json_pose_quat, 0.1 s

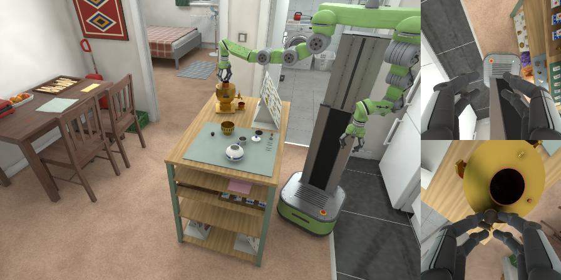R 136 -816 1080, 0 1 -100, 90 -44 0, 21, tips 18 -18 146, 18 19 146, -18 11 144, -18 -12 144. L 237 133 935, 0 0 -100, 0 -100 0, 40, tips 18 28 146, 18 -28 146, -18 -28 146, -18 28 146. Base. Camera 1587 211 1794, -63 -51 -58, -62 78 -2
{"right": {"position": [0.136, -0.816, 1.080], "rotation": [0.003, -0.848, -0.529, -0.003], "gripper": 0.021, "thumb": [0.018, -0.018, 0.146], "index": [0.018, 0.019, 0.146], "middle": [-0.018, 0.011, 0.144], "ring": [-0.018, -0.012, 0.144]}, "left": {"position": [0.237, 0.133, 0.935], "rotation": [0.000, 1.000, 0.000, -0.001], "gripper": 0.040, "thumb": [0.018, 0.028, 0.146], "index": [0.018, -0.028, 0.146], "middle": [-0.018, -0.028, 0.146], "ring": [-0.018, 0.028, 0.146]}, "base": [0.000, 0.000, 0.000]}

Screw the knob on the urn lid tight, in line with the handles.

{"right": {"position": [0.130, -0.810, 1.080], "rotation": [0.001, -0.950, -0.312, 0.001], "gripper": 0.005, "thumb": [0.018, -0.006, 0.141], "index": [0.018, 0.003, 0.141], "middle": [-0.018, 0.002, 0.140], "ring": [-0.018, -0.002, 0.141]}, "left": {"index": [0.018, -0.027, 0.146], "middle": [-0.018, -0.027, 0.146], "ring": [-0.018, 0.027, 0.146]}}
